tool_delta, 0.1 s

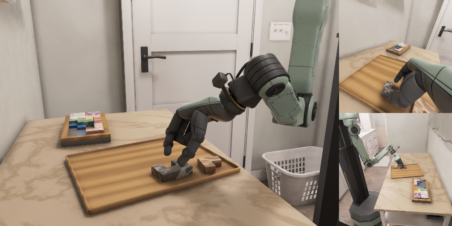R 13 255 600, -44 87 -23, -53 -4 85, 22, tips 20 28 149, 20 85 150, 8 52 89, -14 48 80. Base. Camera 316, 0 25 97, 100 1 0

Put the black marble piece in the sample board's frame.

R498498504501499500499t500500500i500500500m500500500r500500499 B500500500
